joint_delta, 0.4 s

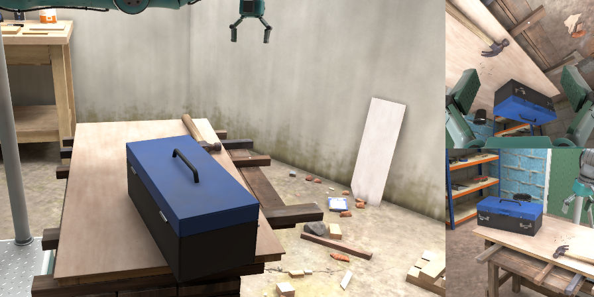R joints -3 80 29 -13 -113 122, 1119 0 353, -6 -21 -97, 84 -55 6, 96. Camera 677 -1425 627, 23 89 -40, 97 -23 5

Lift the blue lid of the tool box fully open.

R499509487499503519500
